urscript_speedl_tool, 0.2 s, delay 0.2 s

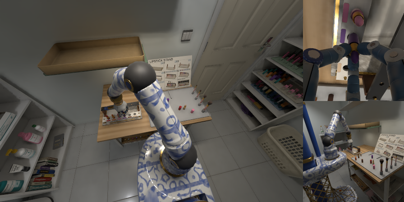R -218 684 394, -2 100 5, 16 -5 99, 10, tips 0 -13 146, 13 8 146, -11 6 147. Base. Head -11 54. Camera 771, 0 80 59, 100 0 0

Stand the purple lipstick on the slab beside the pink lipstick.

speedl(in_tool([-0.001, -0.002, 0.023, 0.00, 0.00, 0.00]), a=5)
rq_move(255)
set_thumb([0.000, 0.000, 0.000])
set_index([0.000, 0.000, 0.000])
set_middle([0.000, 0.000, 0.000])
set_base([0.000, 0.000, 0.00])
set_head([0.00, 0.00])
